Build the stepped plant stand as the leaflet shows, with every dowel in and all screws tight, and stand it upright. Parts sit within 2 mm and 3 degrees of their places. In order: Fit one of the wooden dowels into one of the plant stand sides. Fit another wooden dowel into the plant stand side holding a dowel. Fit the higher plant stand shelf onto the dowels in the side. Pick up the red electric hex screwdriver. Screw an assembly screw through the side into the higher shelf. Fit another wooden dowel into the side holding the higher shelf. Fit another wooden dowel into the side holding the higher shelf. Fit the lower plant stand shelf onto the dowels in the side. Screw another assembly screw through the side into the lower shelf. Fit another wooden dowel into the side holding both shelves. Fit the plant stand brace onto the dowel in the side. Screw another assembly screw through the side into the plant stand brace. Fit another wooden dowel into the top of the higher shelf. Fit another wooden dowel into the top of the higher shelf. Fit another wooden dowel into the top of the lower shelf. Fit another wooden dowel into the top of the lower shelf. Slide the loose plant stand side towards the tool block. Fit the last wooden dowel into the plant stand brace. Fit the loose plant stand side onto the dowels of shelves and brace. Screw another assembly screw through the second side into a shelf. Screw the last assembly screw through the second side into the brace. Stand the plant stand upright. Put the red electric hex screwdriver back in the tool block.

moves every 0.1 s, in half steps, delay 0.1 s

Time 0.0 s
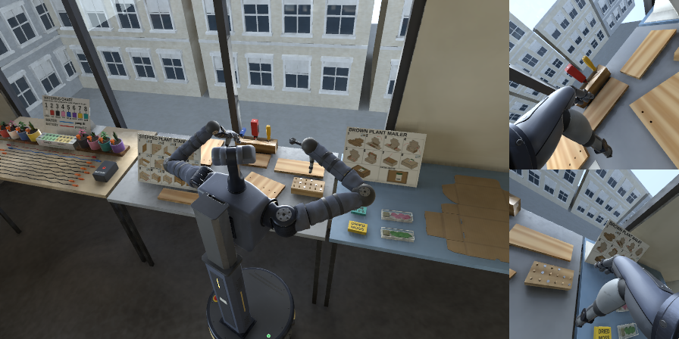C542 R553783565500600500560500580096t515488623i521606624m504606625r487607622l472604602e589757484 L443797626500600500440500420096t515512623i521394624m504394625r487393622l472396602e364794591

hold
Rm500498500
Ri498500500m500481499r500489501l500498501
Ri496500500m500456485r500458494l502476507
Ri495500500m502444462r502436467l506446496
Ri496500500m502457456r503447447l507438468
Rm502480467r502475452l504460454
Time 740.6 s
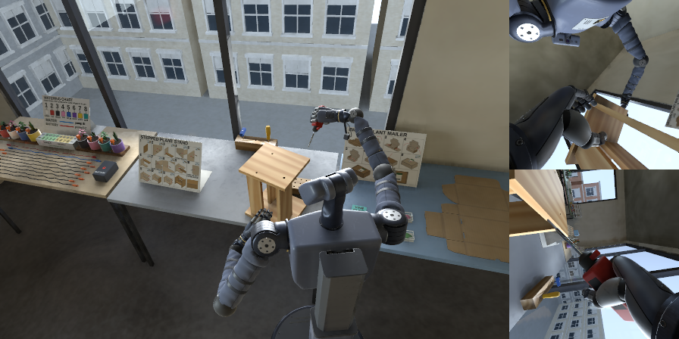C542 R554752611459558570410463478000t524533625i521547613m506533595r492532595l474544604e620763519 L489808507549477584456577547056t515488624i521417626m504417625r487417621l473415609e446816404

R499562497532500480500 L509504504522494530500
R501564492532500480500 L511502504522494530500
R502568490532500478500 L513502505522494532500
R500572485532500478500 L513502505522494532500
R499576480532500480500 L512504507522494530500
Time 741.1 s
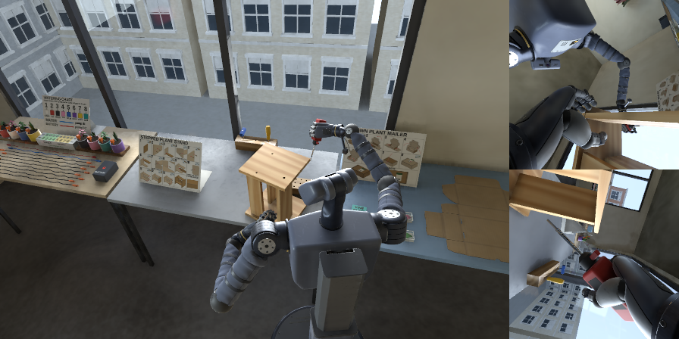C542 R555771610470539587405492471000t524533625i521547613m506533595r492532595l474544604e628780512 L492809509551475582432546557056t515488624i521417626m504417625r487417621l473415609e442814408

R501578477532500480500 L514506508522494530500
R502580473532500478500 L518506509522494532500
R501584466530500478500 L519504512520492532500
R500586461530500480500 L519506512520492532500
R500578463526498483500 L519506512517494528500
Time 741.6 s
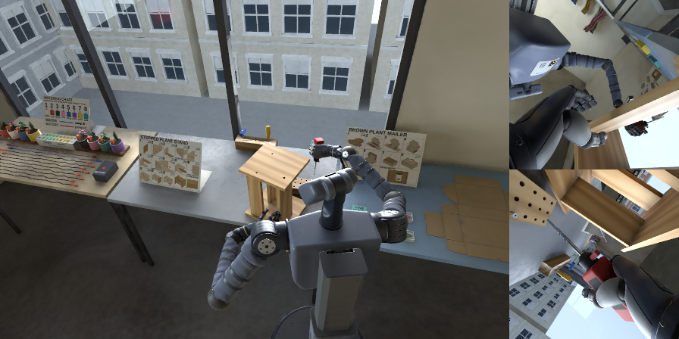C542 R555792602475516596406519472000t524533625i521547613m506533595r492532595l474544604e634795501 L497810512554474580419512558056t515488624i521417626m504417625r487417621l473415609e439813410

R499564470521498485500 L517506511513496522500
R499534482512500492500 L510502506507498514500
R499510493
hold
L499500497
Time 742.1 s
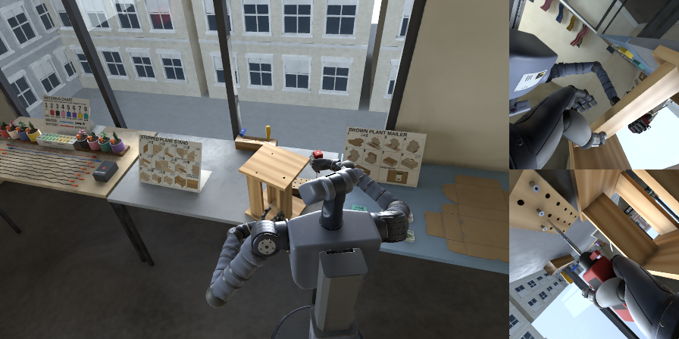C542 R555801598475507597407528474000t524533625i521547613m506533595r492532595l474544604e636800496 L499811513555475580417499556056t515488624i521417626m504417625r487417621l473415609e438813412

hold
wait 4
R503496499
hold
hold
hold
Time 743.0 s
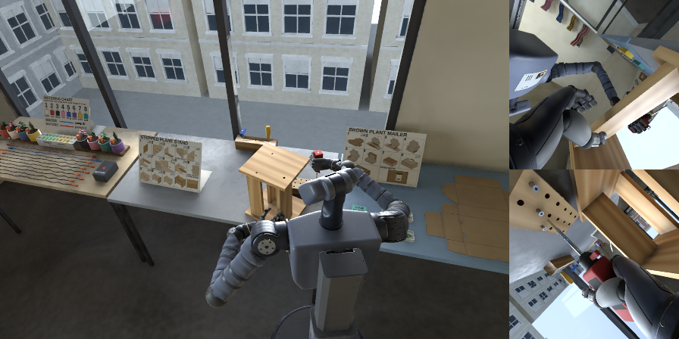C542 R555801598475508597407528474000t524533625i521547613m506533595r492532595l474544604e636800497 L499811513555475580418500557056t515488624i521417626m504417625r487417621l473415609e438813412

R497512501 L513494516
R496522505498500499500 L523488533
R497524503 L529486542
R499516502 L529486542
R501512498 L527486539
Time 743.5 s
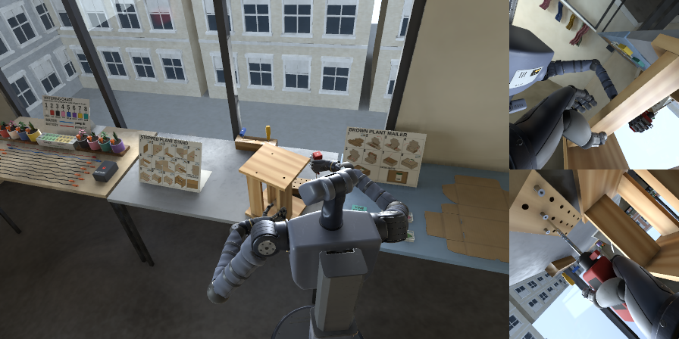C542 R555805599475508597407528474000t524533625i521547613m506533595r492532595l474544604e635801496 L504809520555475580418500557056t515488624i521417626m504417625r487417621l473415609e439816421

R501512498 L527486539
R501514498 L527488539
L526490538
L516494526
hold
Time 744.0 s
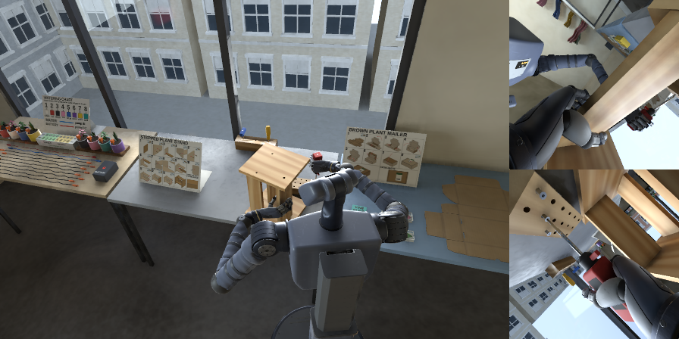C542 R555805599475508597407527474000t524533625i521547613m505533595r492532594l474543604e635801496 L511805530555475580417500556056t515488624i521417626m504417625r487417621l473415609e441819431

hold
hold
hold
hold
L501500503
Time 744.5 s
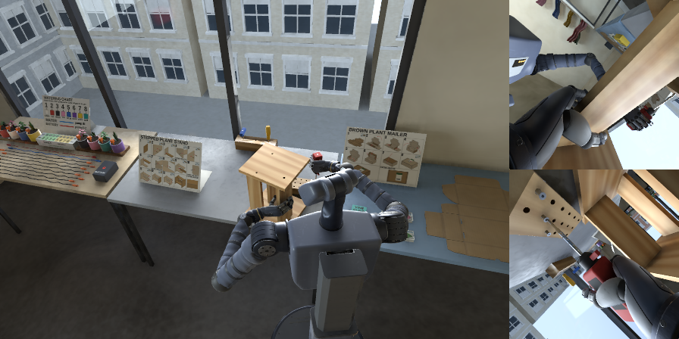C542 R555805599476509597407527474000t524533625i521547613m505533595r492532594l474543604e635801496 L511805530555475580417500556056t515488624i521417626m504417625r487417621l473415609e441819431

L500502504
hold
hold
hold
hold
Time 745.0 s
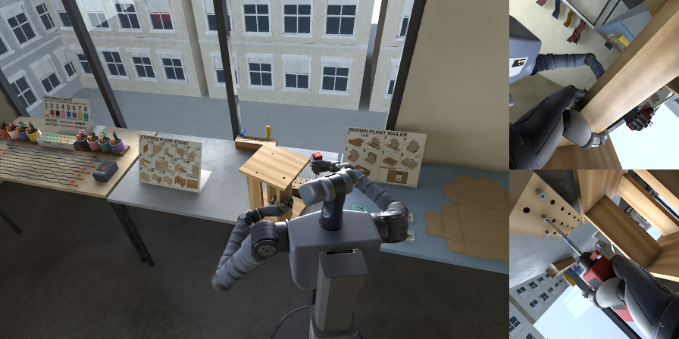C542 R555805599476509597407527474000t524533625i521547613m505533595r492532594l474543604e635801496 L511805531555475580418500557056t515488624i521417626m504417625r487417621l473415609e441819432

hold
R500506500 Lt500495500i500505500m500505500r500505500l500506500
R500500500
R501496498 Li500505500r500505500l500506500
R501492498 Lt500496500i500505500m500505500r500505500l500506500
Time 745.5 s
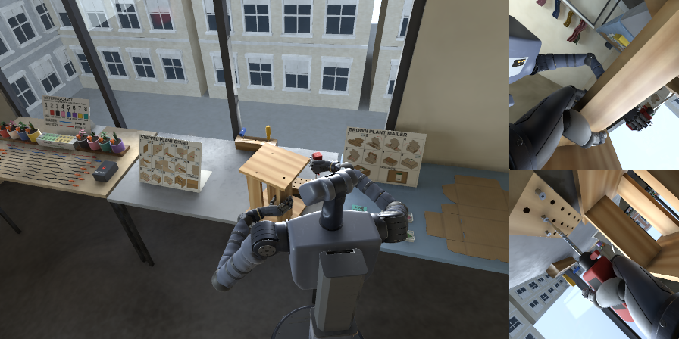C542 R555805599475509597407528474000t524533625i521547613m505533595r492532594l474543604e635801496 L511806531555475580418500557048t515485624i521422626m504422625r487421621l473420609e441819432

Lt500496500i500505500m500505500r500505500l500506500
R500492500 Li500505500r500505500l500506500
Lt500496500i500505500m500505500r500505500l500505500
Lt500496500i500505500m500505500r500505500l500505500
Lt500496500i500506500r500504500l500505500
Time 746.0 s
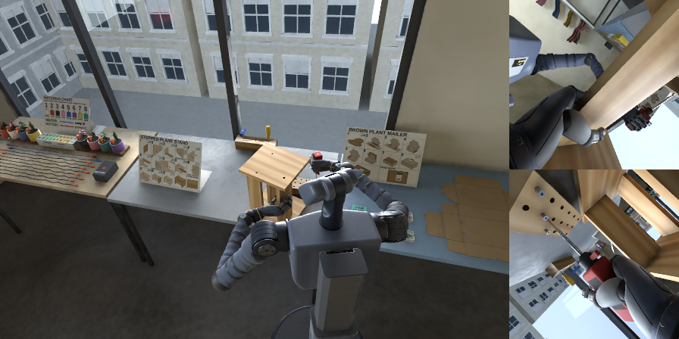C542 R555804599475508597407528474000t524533625i521547613m505533595r492532595l474543604e635801496 L511806531555475580418500557038t515480624i521428626m504427625r487427621l473428609e441819432

Lt500496500i500506500m500505500r500504500l500505500
Lt500496500i500506500m500505500r500504500l500505500
Lt500496500i500506500r500504500l500504500
Lt500495500i500506500m500505500r500504500l500504500
Lt500495500i500504500m500505500r500504500l500504500
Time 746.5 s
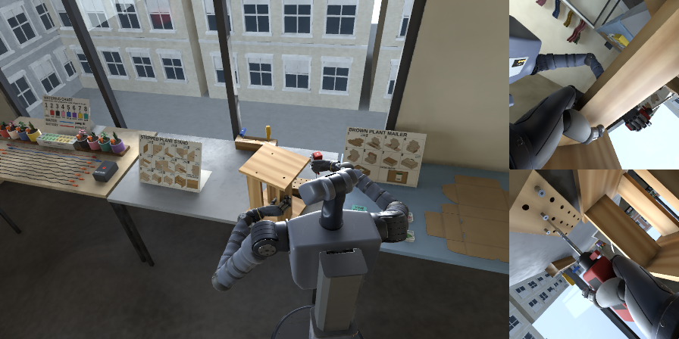C542 R555804599475508597407528474000t524533625i521547613m505533595r492532595l474543604e635801496 L511806531555475580418500557024t515475624i521437626m504435625r487434621l473435609e441819432

L501498498t500495500i500501499m500505500r500504500l500504500
L499498497t500495500m500502500r500504500l500504500
Lt500495500m500499500r500504500l500504500
Lt500489497i499508498m501503498r500507500l500501500
Lt503469486i499519493m501510495r501504499l500502500
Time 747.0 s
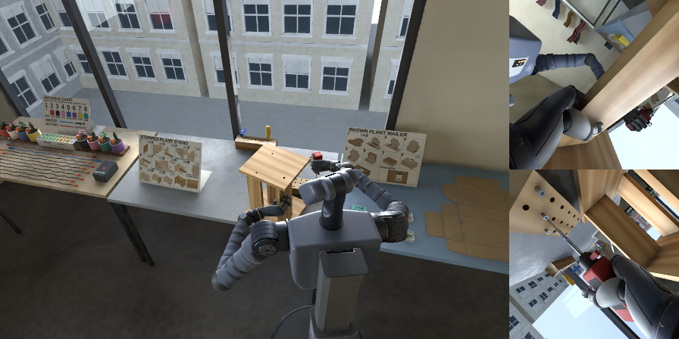C542 R555804599475508597407528474000t524533625i521547613m505533595r492532595l474543604e635801496 L511805531555475580417499556015t516469625i521439625m504438625r487439622l473440609e441819431

Lt507453470i498529487m501515493r501508497l501504499
R501500498 Lt508450465i498530485m501515493r501510496
R501502498 Lt508450466i497530485m500516494r501509496l501505499
R501506498 Lm500516493
R501508498 Lr501509496
R500508500 Lm502515493
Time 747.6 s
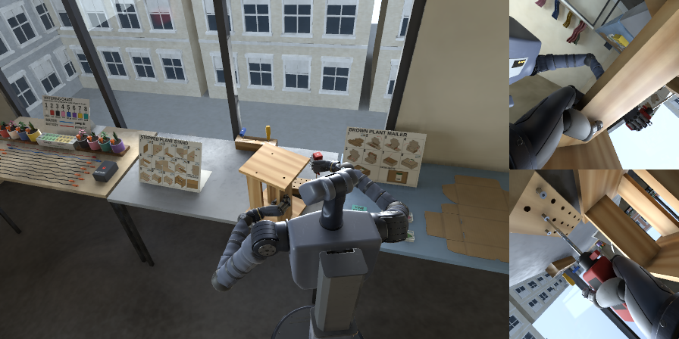C542 R555805599475508597407528474000t524533625i521547613m505533595r492532594l474543604e635801496 L511805531555475580417499556011t516467624i522441625m503440625r487440622l473441610e441818431

R500510500
R498508499
hold
R498506499
R500500500
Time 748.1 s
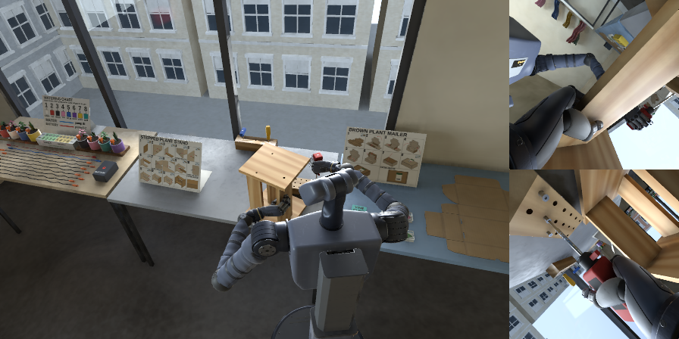C542 R555806599475508597407527474000t524533625i521547613m505533595r492532595l474543604e635801496 L511805531555475580417499556011t516467624i522441625m505440625r487441622l473441610e441818431

R500494500
R498488499
R498482499
R500482500
R500478500
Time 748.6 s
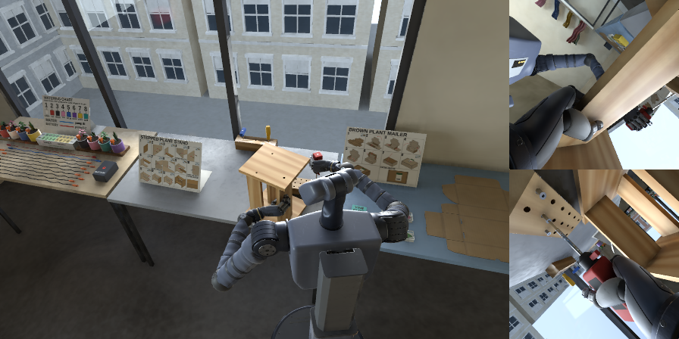C542 R555804599475508597408528474000t524533625i521547613m505533595r492532595l474543604e636801496 L511805531555475580417499556011t516467624i522441625m505440625r487441622l473441610e441818431

R500470500
R500464500
R500462500
R498460499
R498458499
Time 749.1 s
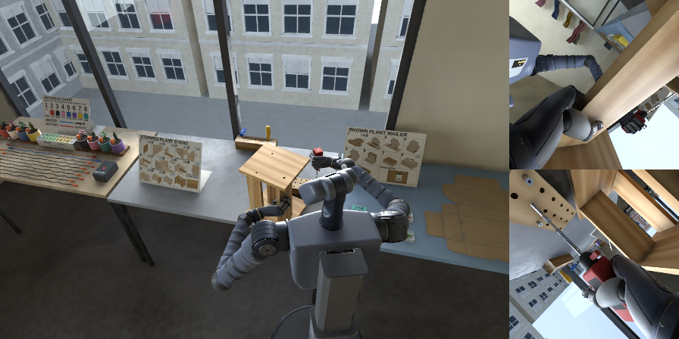C542 R555796599475508597407528474000t524533625i521547613m505533595r492532595l474543604e636797498 L511805531555475580417499556011t516467624i522441625m505440625r487441622l473441610e441818431

R498464499
Lt507450466l501505498
hold
hold
hold
hold
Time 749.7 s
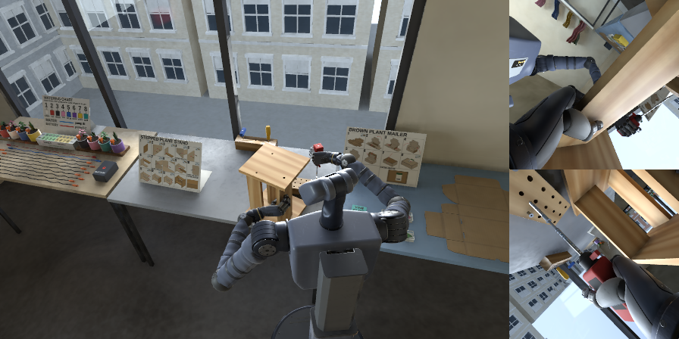C542 R555790599475508597407528474000t524533625i521547613m505533595r492532595l474543604e637796499 L511805531555475580417499556011t516467624i522441625m505440625r487441622l473441609e441818431

hold
R497498501
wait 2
Lr502510496l502504499
R498494499
R484468502
R470436505
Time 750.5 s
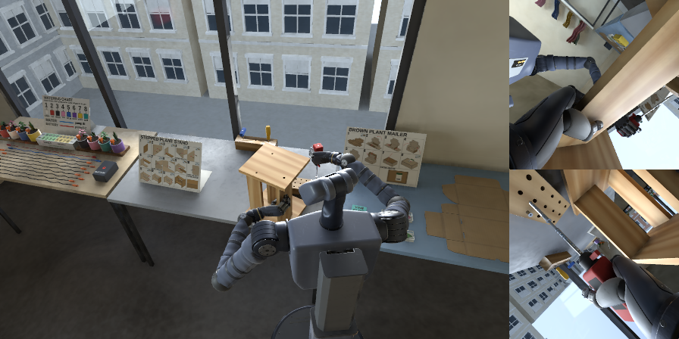C542 R554788599475508597407528474000t524533625i521547613m505533595r492532595l474543604e636795501 L511805531555475580417499556011t516467624i522441625m505440625r488441622l474441609e441818431

R460412508
R456404508
R453402509498498499500
R452402507
R453400505
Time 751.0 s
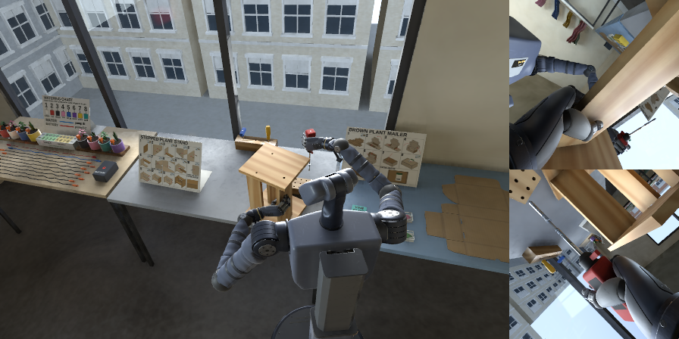C542 R542763601474508596408528473000t524533625i521547613m505533595r492532595l474543604e626783512 L511805531555475580417499556011t516467624i522441625m505440625r488441622l474441609e441818431

R453402505
R452402502
R448404501
R447404498
R447406494
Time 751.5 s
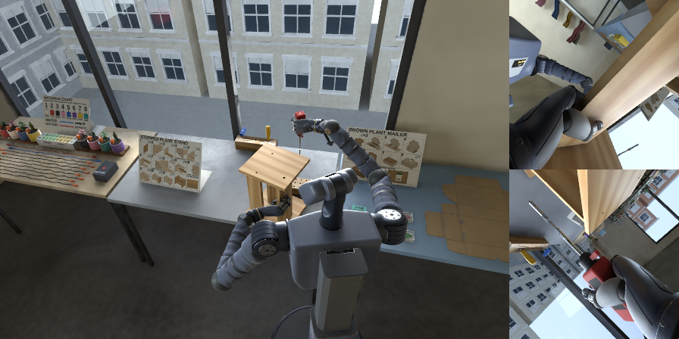C542 R529737602475508596408528473000t524533625i521547613m505533595r492532595l474543604e613766520 L511805531555475580417499556011t516467624i522441625m505440625r488441622l474441609e441818431

R442408488500498500500
R438412484
R429424474
R422440464
R417472454498502499500
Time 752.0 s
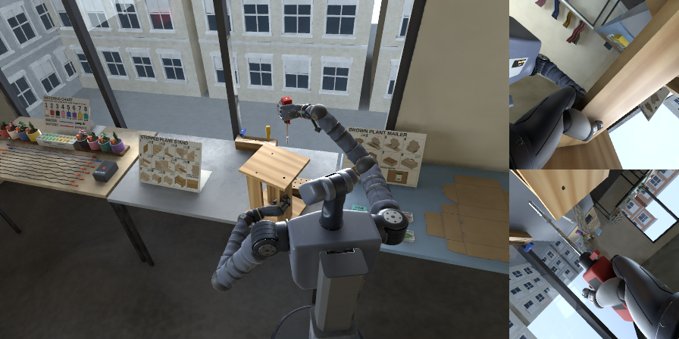C542 R511716596474508596408528472000t524533625i521547613m505533595r492532595l474543604e597749522 L511805531555475580417499556011t516467624i522441625m505440625r488441622l474441609e441818431

R418500448
R429520450500502500500e469506496
R447528461e490498498
R472520478e500494500
R492506493e500498500
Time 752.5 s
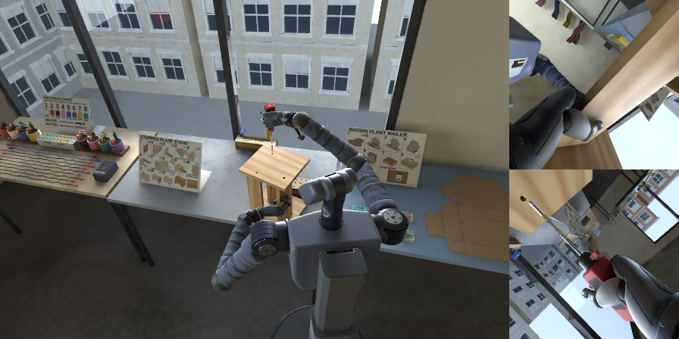C542 R495720585476508597408528474000t524533625i521547613m505533595r492532595l474543604e590748521 L511805531555475580417499556011t516467624i522441625m505440625r488441622l474441609e441818431

Re500498500
hold
hold
hold
R503504508
R507512516
